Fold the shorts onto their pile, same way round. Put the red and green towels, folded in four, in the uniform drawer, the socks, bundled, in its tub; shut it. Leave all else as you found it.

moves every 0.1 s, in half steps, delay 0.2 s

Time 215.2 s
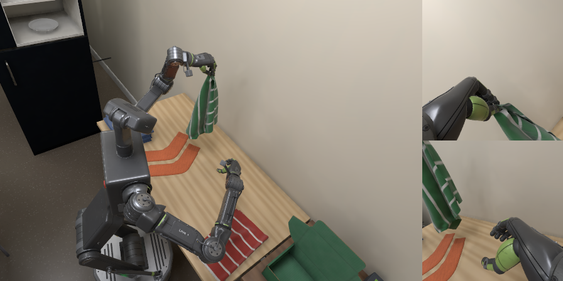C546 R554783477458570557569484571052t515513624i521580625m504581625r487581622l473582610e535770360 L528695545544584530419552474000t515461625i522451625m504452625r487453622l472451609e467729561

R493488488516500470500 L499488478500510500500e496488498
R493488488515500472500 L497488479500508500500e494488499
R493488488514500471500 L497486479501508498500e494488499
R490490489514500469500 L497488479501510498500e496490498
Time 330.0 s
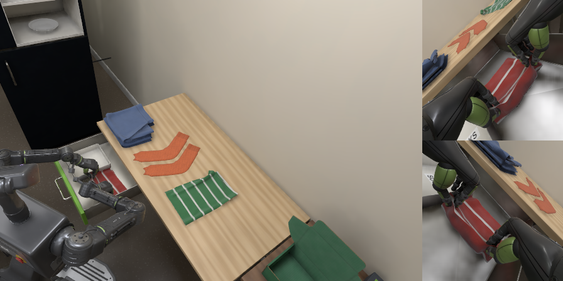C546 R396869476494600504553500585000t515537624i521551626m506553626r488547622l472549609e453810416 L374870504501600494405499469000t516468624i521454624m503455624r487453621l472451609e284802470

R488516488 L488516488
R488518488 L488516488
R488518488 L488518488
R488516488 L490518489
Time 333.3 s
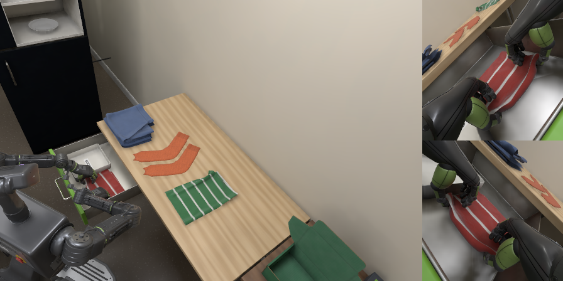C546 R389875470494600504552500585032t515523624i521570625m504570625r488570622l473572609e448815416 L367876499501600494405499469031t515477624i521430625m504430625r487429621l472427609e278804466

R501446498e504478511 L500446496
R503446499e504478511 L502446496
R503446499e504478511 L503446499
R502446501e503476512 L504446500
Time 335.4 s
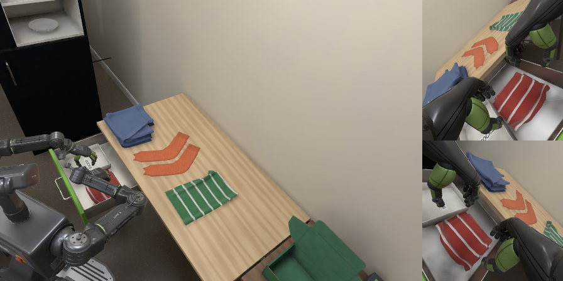C546 R394834474495600503550500587054t515513624i521581625m504582625r488581622l473584609e454797422 L371835502502600494406500466053t515487624i521419625m504419625r487418621l472417609e276789471

R553446523499488502500 L540440510500488500500
R560452524500486500500 L543448511500484500500
R563458525500482500500 L546456511500480500500
R566464524500478500500 L549462508500478500500
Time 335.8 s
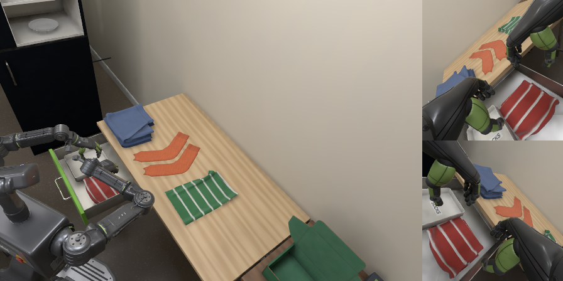C546 R405822479494600502543501590056t515511624i521582625m504583625r488583621l472585609e463789419 L379822505502600493409499458055t515489624i521418625m504418625r487418621l472415609e283785475

R568466525502478501500 L550466506502478501500
R570470526502478501500 L551470504502480501500
R570476526500480500500 L554474503501480498500
R570480526500480500500 L555480501501480498500
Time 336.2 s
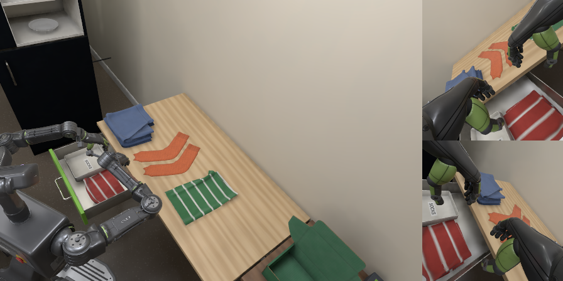C546 R419814485493600501527500596056t515511624i521582625m504583625r488583621l472585609e472784412 L390814507503600494417499444056t515489624i521418625m504418625r487418621l472415609e294782480

R568484525500480500500 L553486501500480500500
R557490520502484501500 L544490501502484501500
R540494514502490501500 L531494499502490501500
R519496507 L514496498
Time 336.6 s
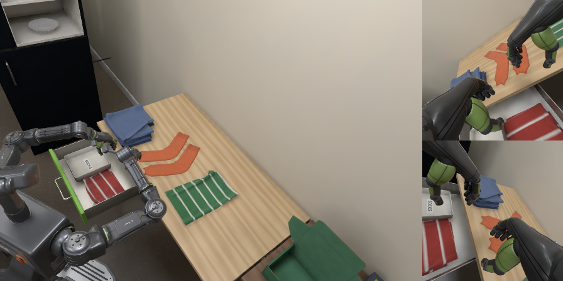C546 R434811491493600500512501599056t515511624i521582625m504583625r488583621l472585609e477782406 L402811508504600494427499432056t515489624i521418625m504418625r487418621l472415609e306779482

L503496499501498498500
hold
hold
R501500498
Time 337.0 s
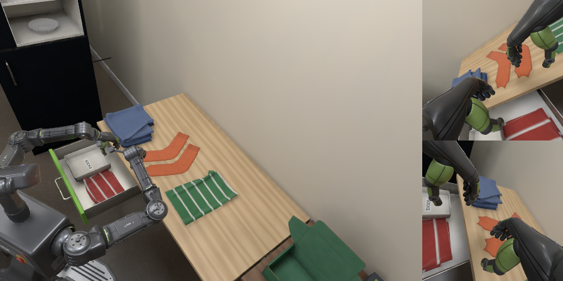C546 R438810493493600500509500600056t515511624i521582625m504583625r488583621l472585609e478782405 L405810508505600495429500429056t515489624i521418625m504418625r487418621l472415609e311779483

L499498497
B502499497
B509495487
B518490473
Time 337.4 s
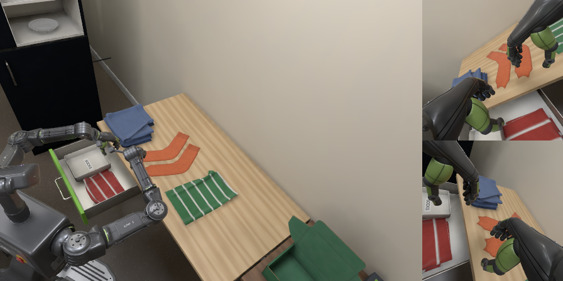C546 R438811493493600501510500600056t515511624i521582625m504583625r488583621l472585609e478782405 L405810508505600495429500429056t515489624i521418625m504418625r487418621l472415609e311779483

B527485459
B535481447
B541477437
R501498498500498500500 B545474431
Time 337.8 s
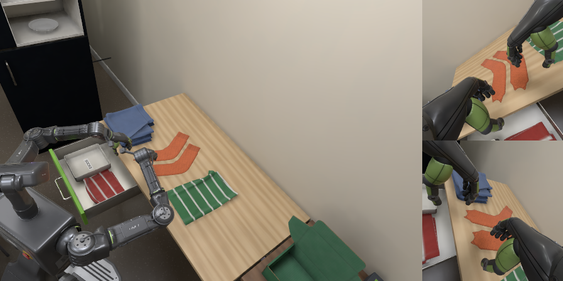C546 R458810491493600501519500598056t515511624i521582625m504583625r488583621l472585609e487783401 L426810509505600495423500436056t515489624i521418625m504418625r487418621l472415609e326779491

B547473429
B546473429
B544474431
B540477437
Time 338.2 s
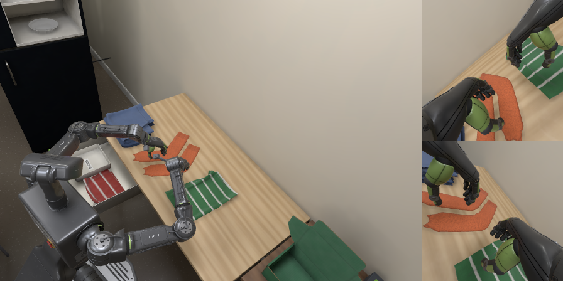C546 R501811481493600502539500592056t515511624i521582625m504583625r488583621l472585609e509782386 L474811505503600494411500454056t515489624i521418625m504418625r487418621l472415609e370779508

B535481447
B528485458
B519489471
B509494485
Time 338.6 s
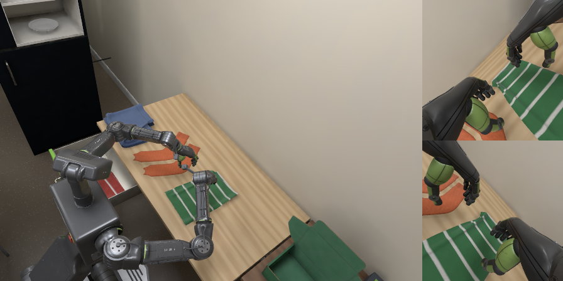C546 R534811464494600504555500584056t515511624i521582625m504583625r488583621l472585609e526782369 L513811493502600494404500471056t515489624i521418625m504418625r487418621l472415609e413779515

hold
hold
hold
hold
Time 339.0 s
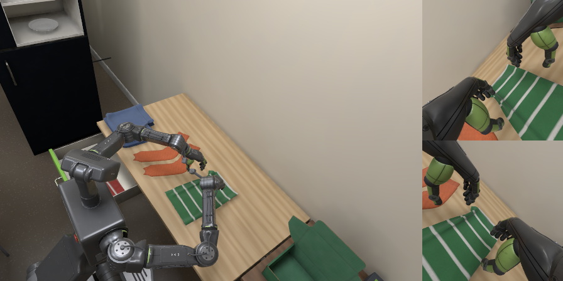C546 R541810459494600504558500581056t515511624i521582625m504583625r488583621l472585609e531782363 L520810489502600494403500475056t515489624i521418625m504418625r487418621l472415609e426779515

hold
hold
hold
hold
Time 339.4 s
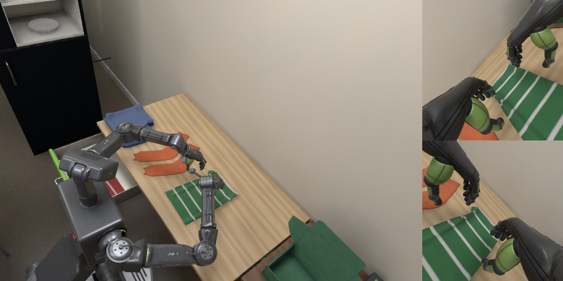C546 R541811459494600504558500581056t515511624i521582625m504583625r488583621l472585609e530782363 L520811489502600493403500475056t515489624i521418625m504418625r487418621l472415609e426779515

hold
R498500499 L498500499
R503508499 L504508497
R508518497 L509520495
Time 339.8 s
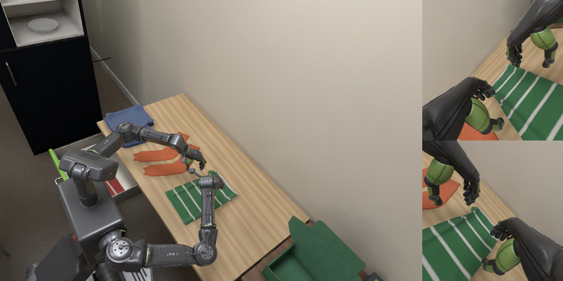C546 R541810459494600504558500581056t515511624i521582625m504583625r488583621l472585609e530782363 L520810489502600493403500475056t515489624i521418625m504418625r487418621l472415609e426779515

R511528496 L511532494
R513538495500498500500 L514542493
R512544497 L514548493500498500500
R512546497 L511550494
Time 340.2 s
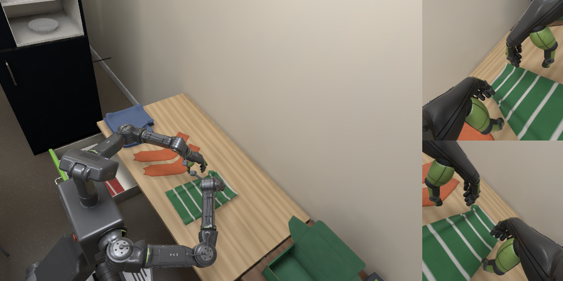C546 R543816459494600504558500582056t515511624i521582625m504583625r488583621l472585609e530784363 L522816489502600493403500475056t515489624i521418625m504418625r487418621l472415609e427781514

R510546498 L510548498
R506546501 L507548499
R504548502501498498500 L504548500501498498500
R502548501 L502550501
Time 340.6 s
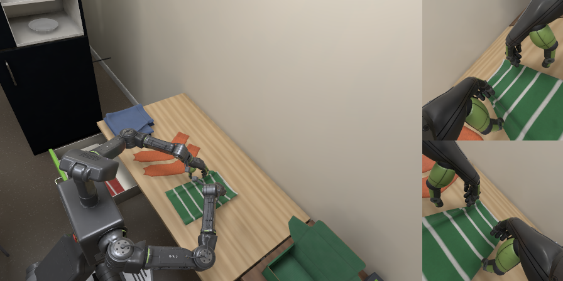C546 R546826459494600504557501582056t515511624i521582625m504583625r488583621l472585609e529790361 L525827488501600493403500474056t515489624i521418625m504418625r487418621l472415609e429787512

R501548503 L498550504e497520496
R499546502 L497546507e496514498
R497538501 L495538506e495518497
R496526503 L496526505e495516497
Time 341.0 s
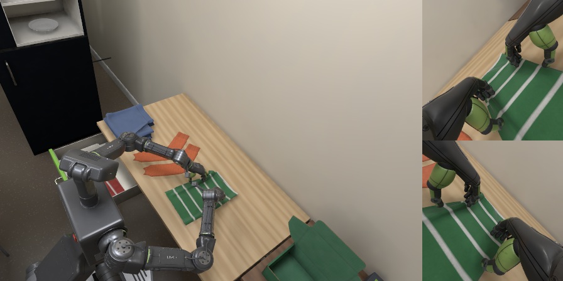C546 R547837460494600504557500582056t515511624i521582625m504583625r488583621l472585609e528795361 L526839489502600494404500473056t515489624i521418625m504418625r487418621l472415609e429792511

R497512501 L496512503
R498502499 L497502501
hold
hold
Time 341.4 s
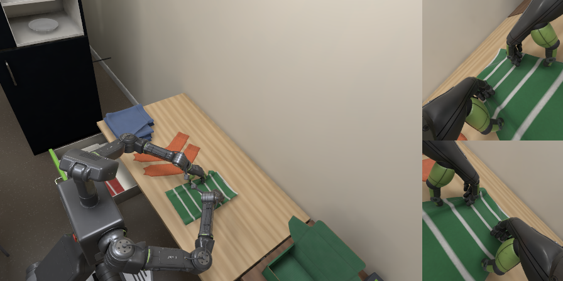C546 R546843460494600504557500582056t515511624i521582625m504583625r488583621l472585609e527798362 L525844490502600494404500473055t515489624i521418625m504418625r487418621l472415609e428795511

R498500499 L498500499
R498502499 L498502499
R498504499 L499504497
R497504501 L499504497r500499500
R496506500 L499506497
R496506498 L498506499
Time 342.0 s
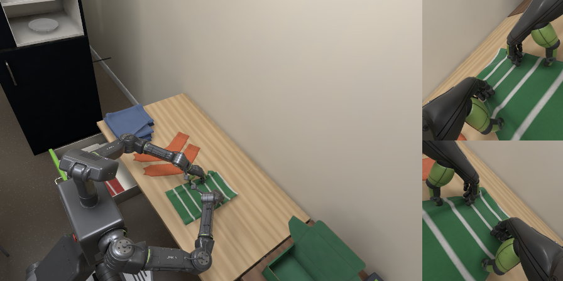C546 R547844460494600504557500582056t515511624i521582625m504583625r488583621l472585609e527798362 L525845490502600494404500473055t515489624i521418625m504418625r487418621l472415609e427795511

R498504499 L498506499
R498506499 L498506499
R498508499m500500501 L496506498
Rm500500501
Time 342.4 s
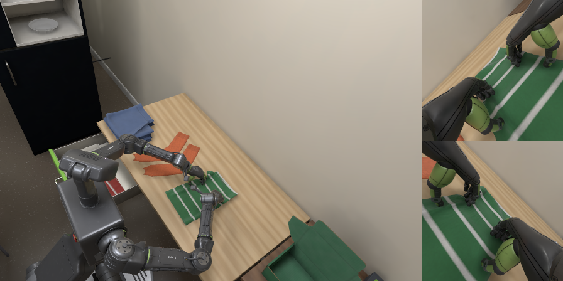C546 R546845460495600504557500582056t515511624i521582625m504583625r488583621l472585609e527799362 L525846490502600494404500473055t515489624i521418625m504418625r487417621l472415609e428796510

L498506499t500500501
Rm500500501 Lm499500501
Rt500501501m500500502
hold
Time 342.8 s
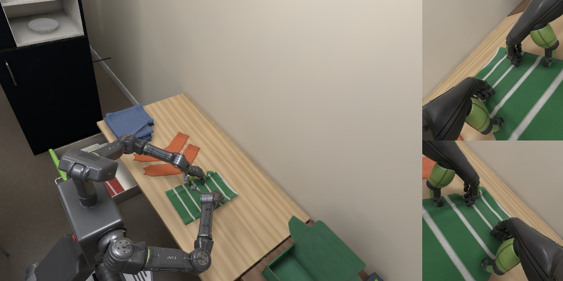C546 R546845461495600505557499582056t515511624i521582625m504582624r488583621l472585609e527799362 L525847490502600494404501473055t515489624i521418625m504418625r487417621l472415609e428796510

Rm500501502
hold
Rt500504500i500495500m500495500r500495500l500495500 Lt500496500i500505500m500505500r500505500l500504500
hold
Rm500495500r500495500l500495500 Li500505500r500505500l500504500
Rt500504499i500495500m500495500r500495500l500495500 Li500505500m500505500r500505500l500504500
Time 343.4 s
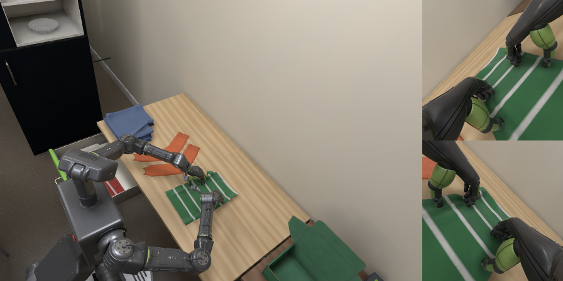C546 R546845461495600505557498582055t515511625i521581625m504581625r488582621l472584609e527799362 L526846489502600494404501473055t515488625i521419625m504419625r487417621l472416609e428796510

Rm500495500r500495500l500495500 Lt500496500i500505500m500505500r500505500l500504500
Rt500505500i500496500m500495500r500495500l500495500 Lt500495500i500505500m500505500r500505500l500504500
Rt500505500i500496500m500495500r500496500l500495500 Li500505500m500505500r500505500l500504500
R497508496i500496500r500496500l500495500 Li500505500m500505500r500505500l500505500
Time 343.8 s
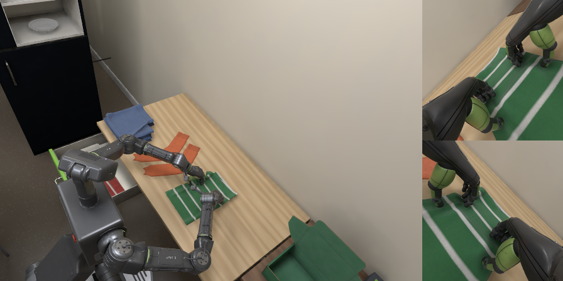C546 R546845461495600505557499582046t515515624i521574625m504576625r488575621l472577609e527799362 L526846489502600494404500473048t515488625i521426625m504424625r487424621l472422609e428796510

R497510496t500505500i500496500m500496500r500496500l500495500 Lt501494500i500505500m500505500r500505500l500505500
Rt500505500i500496500m500496500r500496500l500495500 Li500505500m500505500r500505500l500505500
R497508496t500505500i500496500m500496501r500496500l500495500 Lt501493500i500505500m500505500r500505500l501505500
Rt500506500i500496500m500496501r500496500l500495500 Lt500493500i500505500m500505500r500505500l501506500
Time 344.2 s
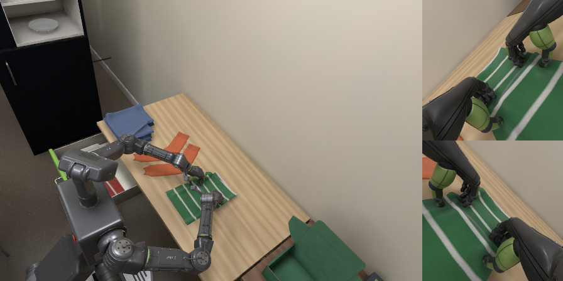C546 R546845461495600505556499583039t515517624i521570625m504572625r488570621l472571609e527799362 L525846489502600494404500473040t514486625i521432625m504429625r487430621l472428609e428796510

Rt500506500i500496500m500496501r500496500l500495500 Lt500493499i500505500m500505500r500505500l500505500
Rt500506500i500496500m500496500r500496500l500495500 Lt500492499i500505500m500505500r500505500l500505500
Rt500506500i500496500m500495500r500496500l500495500 Lt500492500i500506500m500505500r500505500l500505500
Rt500506500i500495500r500496500l500495500 Lt500494500i500506500m500505500r500505500l500506500
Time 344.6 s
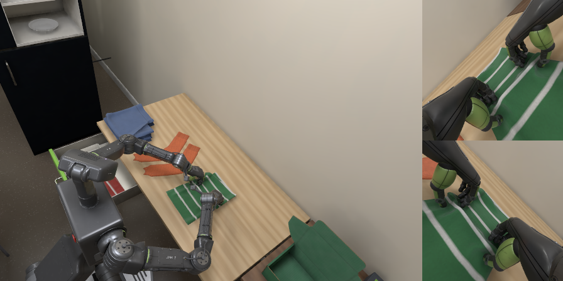C546 R546845461495600505556499583030t515522625i521566625m504568625r488565621l472564609e527799362 L526846489502600493404500473030t515481625i521438626m504435625r487436622l473434609e428796510

Rt500507499i500495500m500496500r500496500l500495500 Lt500494500i500506500m500505500r500505500l500506500
Rt500507499i500495500m500496500r500496500l500495500 Lt500493500i500506500m500505500r500505500l500506500
Rt500507499i500495500m500496500r500496500l501495500 L497508501t500493500i500506500m500505500r500505500l500506500
Rt500505500i500495500m499496500r500496500l501495500 Lt500492500i500507499m500505500r500505500l500506500
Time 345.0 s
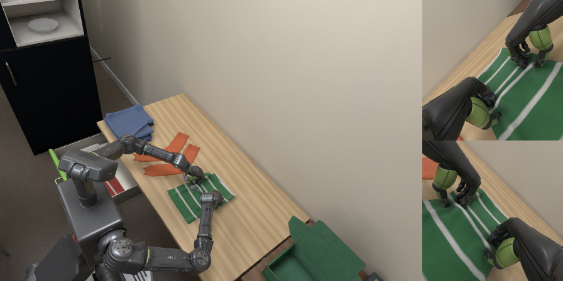C546 R546845461495600504556499583020t515526625i521560625m504563625r488561621l472558609e527799362 L526846489502600494404501473018t515476625i521444626m504440625r487442622l472441609e428796510

Rt500504501i500495500m499496501r500496500l500495500 Lt500491499i500506498m500505500r500505500l500506500
Rt500504501i500494500m500496501r500496500l500495500 Lt500491500m500505500r500506500l501505500
R500510496t500506500i500494499m500496500r500496500 Lt501497499m500506500
Rt501508499i500493498m500494499r500495500 Lt501489497i499504499m500503499
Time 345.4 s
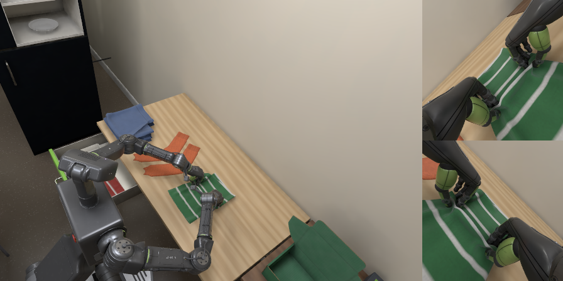C546 R546845461495600505556499583010t515532625i521555626m504559625r488556621l472552609e527799362 L526846489502600494404501473007t514470625i521451625m504444626r487448622l472448610e428796510

Rt500509499i500494498m500499500r500495500 Lt503473490i498512495m501507496
R500510496t502518494i499491496m500497498r500496500l500501500 Lt505461482i498519491m501510494
Rt504532487i498482493m501494497r500496500l500501500 Lt505459479i498522489m501511494
Rt505541477i497476488m501489495 L496508503m500509495
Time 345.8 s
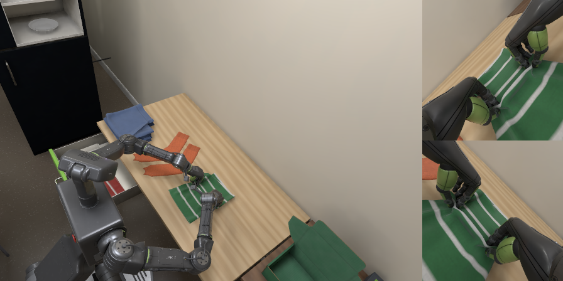C546 R546845461495600505556499583004t515534626i522552626m504555625r488550622l472549609e527799362 L526846489503600494404501474002t515467625i520452625m504448625r487452622l473451610e428796510

R500508496r500498500 L496508503
Ri499475488l500499500 Lt505459479m500510496
Lm501510495
hold
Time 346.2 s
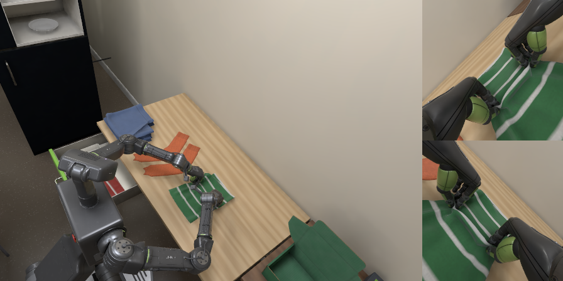C546 R546845461495600505556499583000t515538625i521552626m505553624r487547622l472550609e527799362 L526846489503600493404501473000t515465625i521452625m504449624r487452622l473451610e428796510

R500510496 Lt505458479m501511495
hold
Lt505458478
hold
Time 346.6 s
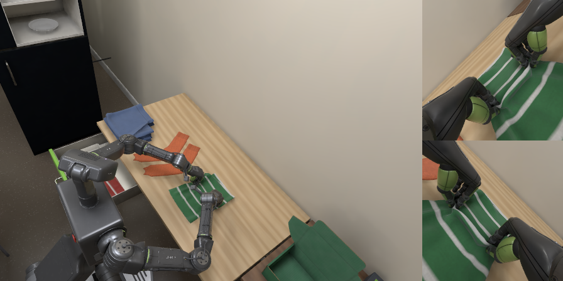C546 R546845461495600505556499583000t515538625i521552626m505553625r487547622l472549609e527799362 L526846489503600494404501473000t515465625i521452625m503450625r487452622l473451610e428796510

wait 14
L496508503
hold
hold
hold
R501500494 L496496503
R501486494 L496484503
R500468496 L497466501
R499450497 L496450498
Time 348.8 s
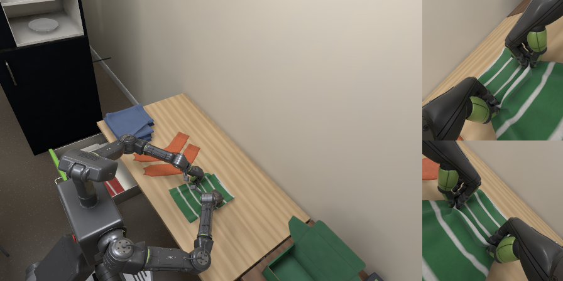C546 R546845461495600504557499582000t515538625i521552626m505553625r487548622l472549609e527799362 L526846489502600494404500473000t515465625i521451625m502450625r487452622l473451610e428796510

R498444499 L496444498
R498444499 L496446498
R500446500 L498446499
R500448500 L500446500
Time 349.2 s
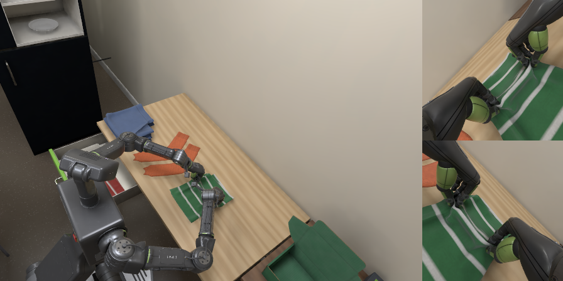C546 R546836460494600504557500582000t515538625i521552626m505553625r487547622l472549609e528796362 L525837489502600494404500473000t515464625i522451625m502450625r487453622l473451610e428792511

R498446499 L500446500
R498446499 L498448499
R498446499 L496446498e505470503
R498446499e505470509 L496446498e505466503
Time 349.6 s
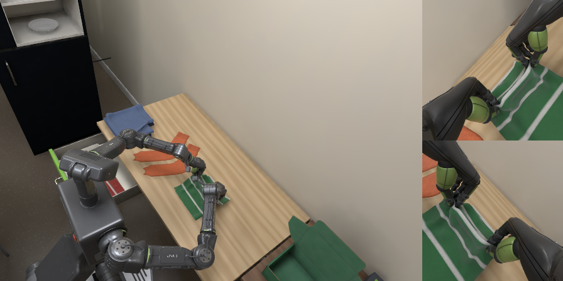C546 R546825460495600504557500582000t515538625i521552626m505553625r487547622l472549609e529791363 L526826489502600494404500473000t515464625i522451625m502450625r487453622l473451610e429787512

R498446499e505466509 L498448499
R500446500 L500448500
R500448500 L498448499
R498446499 L498446499
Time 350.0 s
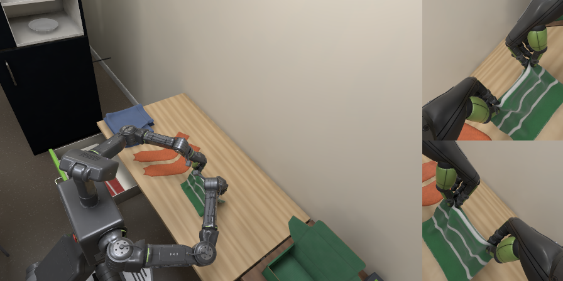C546 R546813461495600504557500582000t515538625i521552626m505553625r487547622l472549609e530784364 L526814489502600494404500473000t515464625i522451625m502450625r487453622l473451610e430780513

R498446499 L498446499
R498448499 L498448499
R498458499 L498458499
R498470499 L498470499
